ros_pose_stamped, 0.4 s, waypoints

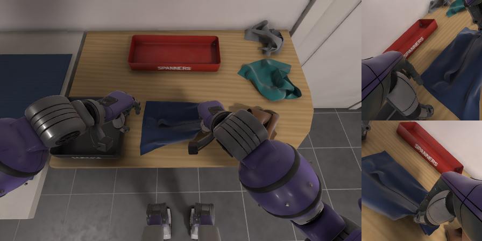R 335 -70 68, -3 -1 -100, 98 18 -3, 0, tips 15 40 125, 17 53 126, 6 45 62, -10 43 56. L 350 142 88, 0 -7 -100, -91 42 -3, 27, tips 15 -18 124, 15 -77 125, 7 -43 75, -10 -40 66. Base. Head 0 66. Camera 139 0 558, 41 0 -91, 0 -100 0
right_pose: {position: {x: 0.3352, y: -0.0702, z: 0.0679}, orientation: {x: -0.639, y: -0.769, z: 0.012, w: 0.010}}
right_gripper: {position: 0.0000}
right_thumb: {thumb_x: 0.0151, thumb_y: 0.0396, thumb_z: 0.1254}
right_index: {index_x: 0.0166, index_y: 0.0533, index_z: 0.1262}
right_middle: {middle_x: 0.0063, middle_y: 0.0451, middle_z: 0.0625}
right_ring: {ring_x: -0.0101, ring_y: 0.0434, ring_z: 0.0558}
left_pose: {position: {x: 0.3503, y: 0.1425, z: 0.0879}, orientation: {x: 0.537, y: -0.843, z: 0.030, w: 0.019}}
left_gripper: {position: 0.0271}
left_thumb: {thumb_x: 0.0149, thumb_y: -0.0177, thumb_z: 0.1241}
left_index: {index_x: 0.0150, index_y: -0.0766, index_z: 0.1253}
left_middle: {middle_x: 0.0067, middle_y: -0.0430, middle_z: 0.0747}
left_ring: {ring_x: -0.0098, ring_y: -0.0401, ring_z: 0.0661}
base: {forward: 0.0000, left: 0.0000, turn_left: 0.000}
head: {pan: -0.001, tilt: 1.153}

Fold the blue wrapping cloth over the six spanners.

right_pose: {position: {x: 0.3351, y: -0.0703, z: 0.0680}, orientation: {x: -0.638, y: -0.770, z: 0.012, w: 0.010}}
right_thumb: {thumb_x: 0.0168, thumb_y: 0.0609, thumb_z: 0.1173}
right_index: {index_x: 0.0201, index_y: 0.0325, index_z: 0.1173}
right_middle: {middle_x: 0.0064, middle_y: 0.0448, middle_z: 0.0631}
right_ring: {ring_x: -0.0103, ring_y: 0.0426, ring_z: 0.0559}
left_pose: {position: {x: 0.3274, y: 0.1253, z: 0.0844}, orientation: {x: 0.443, y: -0.896, z: 0.018, w: 0.016}}
left_gripper: {position: 0.0269}
left_thumb: {thumb_x: 0.0150, thumb_y: -0.0175, thumb_z: 0.1241}
left_index: {index_x: 0.0150, index_y: -0.0765, index_z: 0.1250}
left_middle: {middle_x: 0.0066, middle_y: -0.0430, middle_z: 0.0748}
left_ring: {ring_x: -0.0098, ring_y: -0.0401, ring_z: 0.0662}
base: {forward: 0.0002, left: 0.0002, turn_left: 0.000}
head: {pan: -0.001, tilt: 1.150}
